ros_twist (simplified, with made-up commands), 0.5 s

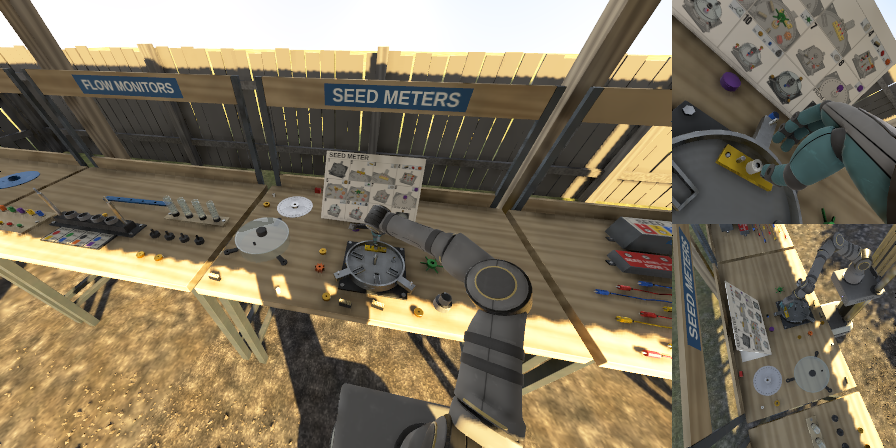R 629 136 90, 5 -3 -100, 98 -18 5, 26, tips 12 20 104, 20 59 105, 5 59 105. Base. Head 11 41. Camera 23 174 669, 74 14 -66, 18 -98 0

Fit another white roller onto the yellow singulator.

twist: {linear: {x: 0.001, y: -0.001, z: 0.021}, angular: {x: 0.00, y: 0.00, z: 0.00}}
gripper: {position: 0.026}
thumb: {thumb_x: 0.000, thumb_y: 0.000, thumb_z: 0.000}
index: {index_x: 0.000, index_y: 0.000, index_z: 0.000}
middle: {middle_x: 0.000, middle_y: 0.000, middle_z: 0.000}
cmd_vel: {linear: {x: 0.000, y: 0.000}, angular: {z: 0.000}}
head: {pan: 0.00, tilt: 0.00}
